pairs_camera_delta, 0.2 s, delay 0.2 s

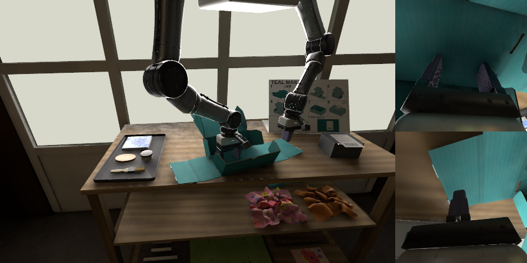R 416 30 918, -6 91 40, -94 9 -34, 0. L 135 109 847, 4 93 36, -94 16 -31, 70. Base. Camera 480, -2 -90 -43

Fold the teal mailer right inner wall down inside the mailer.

R: position x=+51 y=+17 z=+20 rotation rx=+2.0 ry=+2.2 rz=-4.9 grip=+1 | L: position x=-1 y=+7 z=+3 rotation rx=-0.7 ry=+0.0 rz=+0.0 grip=+1 | base forward=+0 left=+0 turn_left=+0.0
